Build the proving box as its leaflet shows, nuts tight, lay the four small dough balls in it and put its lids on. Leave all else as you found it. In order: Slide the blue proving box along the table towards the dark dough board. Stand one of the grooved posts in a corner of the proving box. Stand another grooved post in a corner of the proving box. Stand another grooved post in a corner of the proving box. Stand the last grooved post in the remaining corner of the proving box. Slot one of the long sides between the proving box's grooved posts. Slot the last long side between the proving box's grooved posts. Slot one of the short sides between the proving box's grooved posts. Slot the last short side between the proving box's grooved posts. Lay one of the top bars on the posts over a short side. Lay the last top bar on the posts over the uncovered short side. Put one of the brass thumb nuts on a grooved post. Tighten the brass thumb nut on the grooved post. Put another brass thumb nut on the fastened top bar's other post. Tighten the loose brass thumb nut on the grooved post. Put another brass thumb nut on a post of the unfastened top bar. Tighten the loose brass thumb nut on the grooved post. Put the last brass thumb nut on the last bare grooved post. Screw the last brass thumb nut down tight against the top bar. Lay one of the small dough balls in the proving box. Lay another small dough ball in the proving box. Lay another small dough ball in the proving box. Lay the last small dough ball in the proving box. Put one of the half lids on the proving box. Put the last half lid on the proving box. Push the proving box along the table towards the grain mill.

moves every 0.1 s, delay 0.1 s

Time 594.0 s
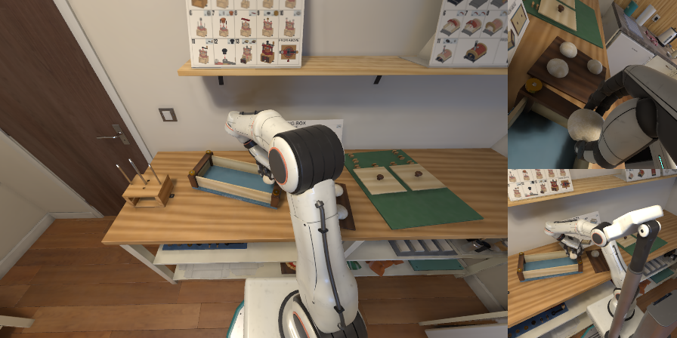C544 R517646390503600498595497469052t521530677i534602678m509603678r486557592l470556583e520548305 E500544

R439500523501476501500
R439501523501476502500
R438500524501475502500
R439500524501476502500
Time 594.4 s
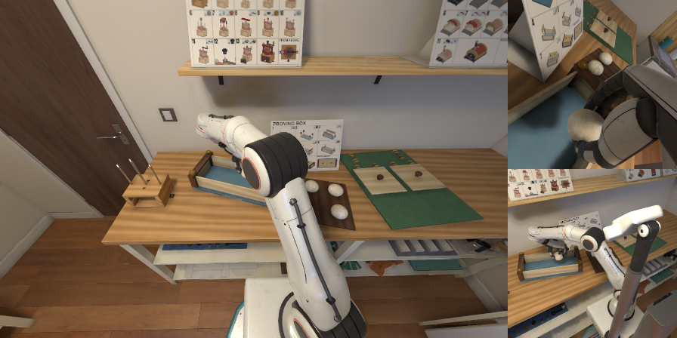C544 R491646400503600498600497504051t521530677i534602678m509603678r486557592l470556583e509554309 E500544

R438500525501476502500
R439501524501476502500
R442502523502477502500
R447504521502478502500
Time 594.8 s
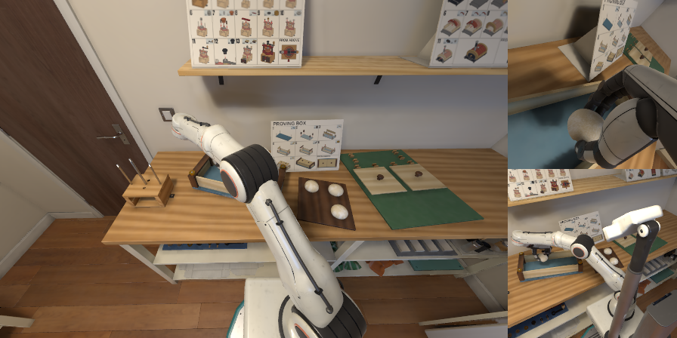C544 R464647411503600498592498539051t521530677i534602678m509603678r486557592l470556583e497564313 E500544

R460509516501483502500
R480515509501491502500
R494514504
R500507501
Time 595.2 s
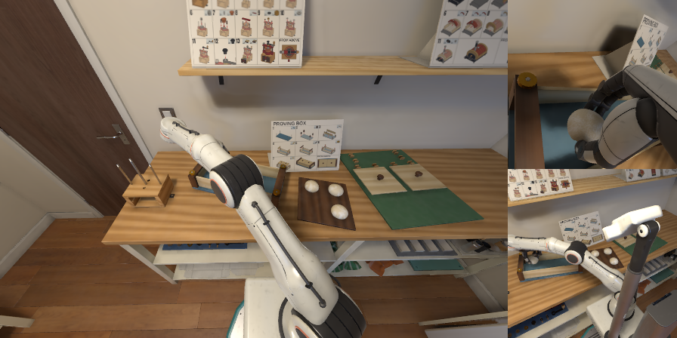C544 R450652417503600499583498556051t521530677i534602678m509603678r486557592l470556583e490574316 E500544

hold
R501498499
R501498499501500501500
hold
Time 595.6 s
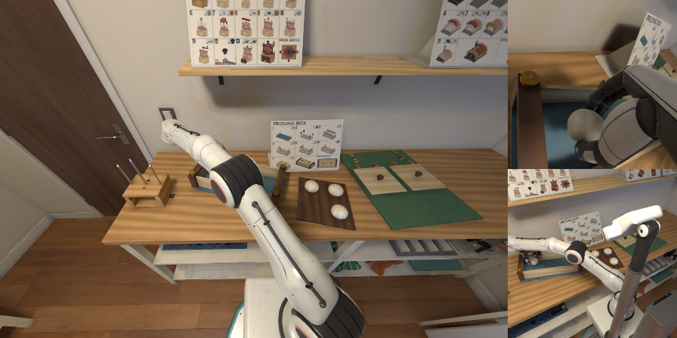C544 R450653418502600500583499556051t521530677i534602678m509603678r486557592l470556583e490573316 E500544

hold
hold
R500508498
R500519498
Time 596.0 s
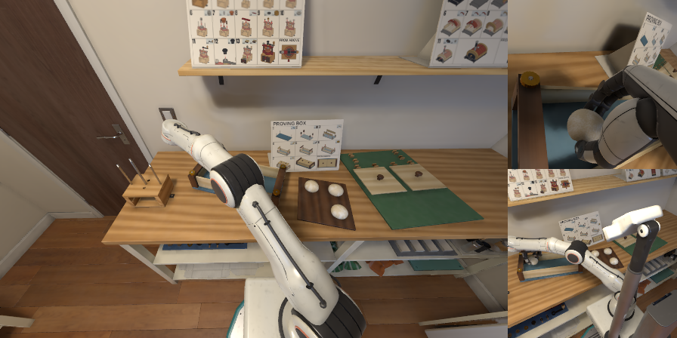C544 R450653418501600501583499556051t521530677i534602678m509603678r486557592l470556583e490573315 E500544

R500529498
R500531499
R501529498
R501525499
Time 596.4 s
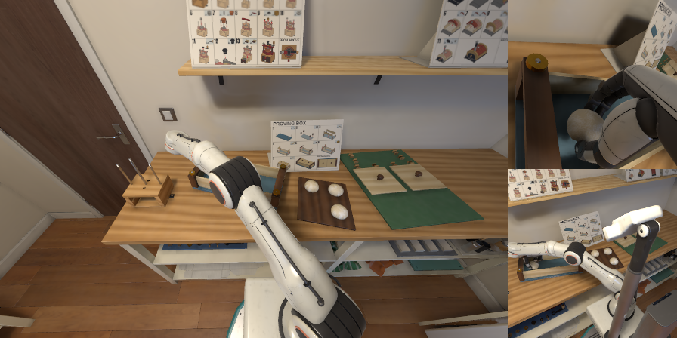C544 R450667417502600500583499556051t521530677i534602678m509603678r486557592l470556583e489576317 E500544

R501517499
R501512499
R501504499
hold
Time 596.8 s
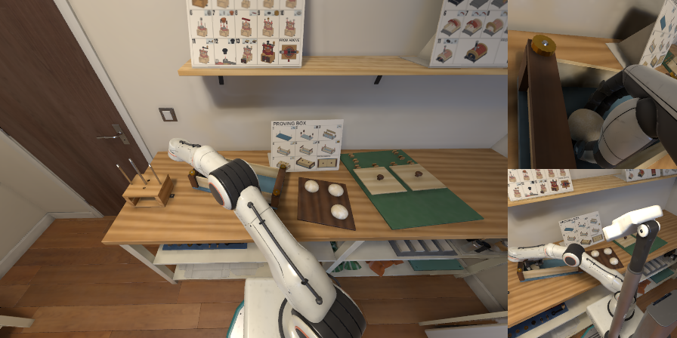C544 R449674417501600500583499556051t521530677i534602678m509603678r486557592l470556583e488579318 E500544

hold
R501500499t500501500i499500500
Rt500497500i500504500m500503500l500500501
R501499499t500493500i500509500m500508500r500500501
Rt500492500i500509500m500509500
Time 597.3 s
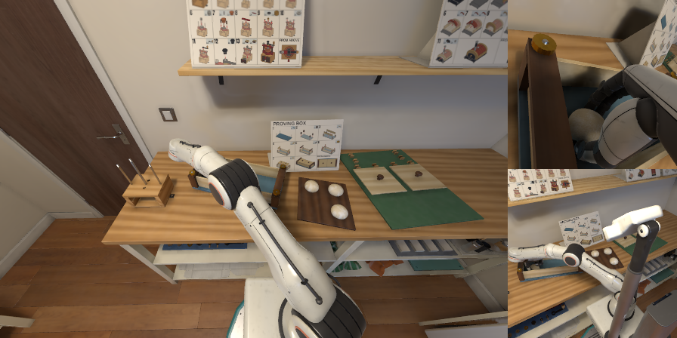C544 R449674417501600500583499556052t521530677i533602678m509603678r486557592l470556583e487579318 E500544

hold
hold
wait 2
R501498499t500496500i500503500m500503500
R501496499i500504500
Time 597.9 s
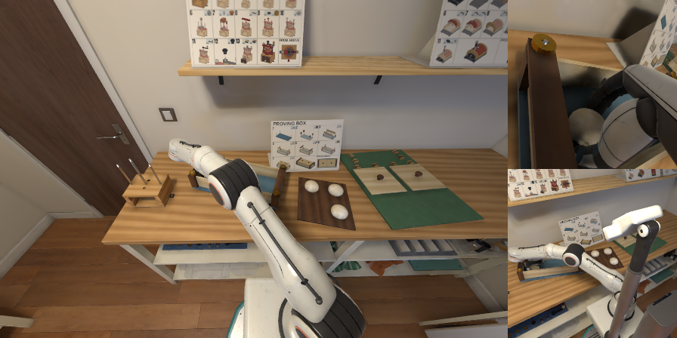C544 R449674417501600500583499556070t521521677i533612678m509612678r486557593l470556584e487579318 E500544

R501488499
R501477499
R503465499
R506457498
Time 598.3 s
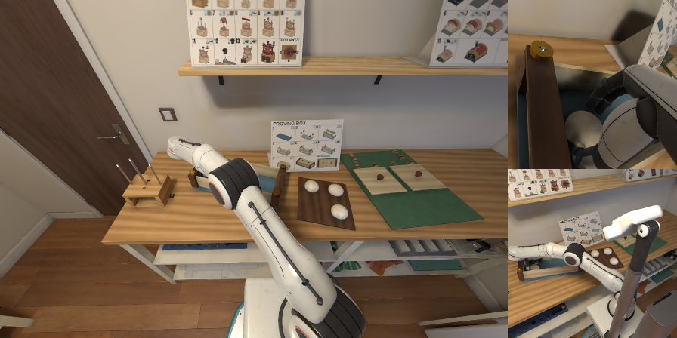C544 R449670417501600501583499556076t521518677i534615678m509615678r486557593l470556584e488577317 E500544

R519459496t500495500i500505500m499505500
R539470494
R557480493500501500500
R565488491
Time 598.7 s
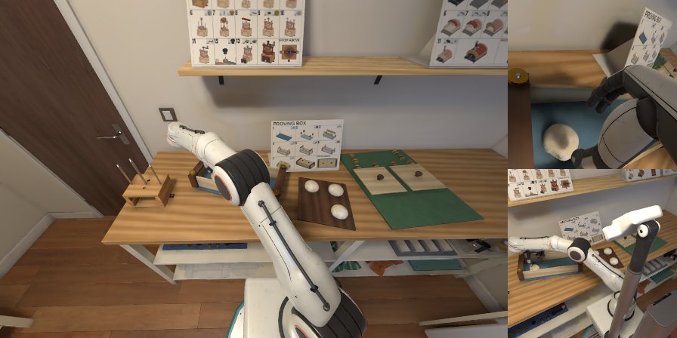C544 R458654416501600501583498556084t521514677i534619678m509619678r486557593l470556584e495566313 E500544

R567492491
R568493490500502499500
R568493490
R567493491
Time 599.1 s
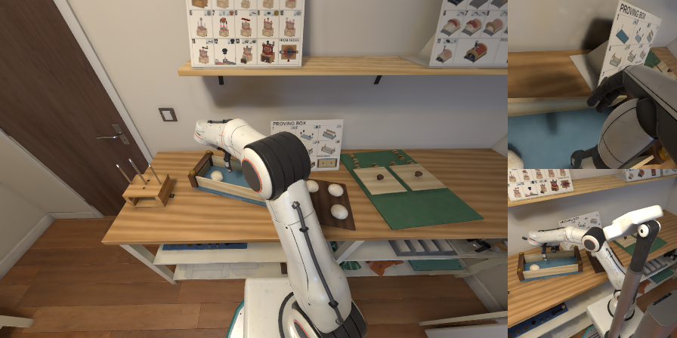C544 R486650412500600501583499555086t521513677i534620678m508620678r486557593l470556584e510551305 E500544

R568493491500502499500
R569493491
R568493491
R568493490500502498500
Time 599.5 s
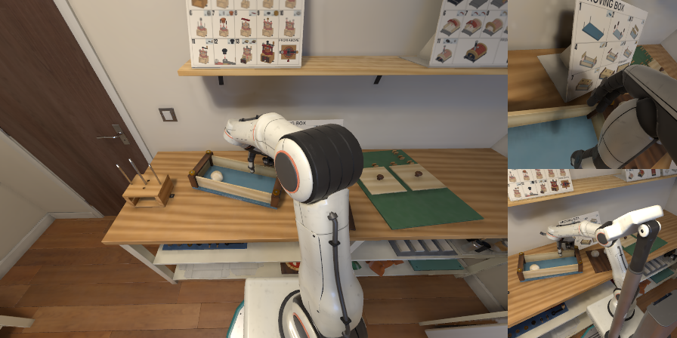C544 R514648408500600501584499554086t521513677i534620678m508620678r486557593l470556584e523543296 E500544

R566493490
R568493491
R569493491500501499500
R568493491500502499500
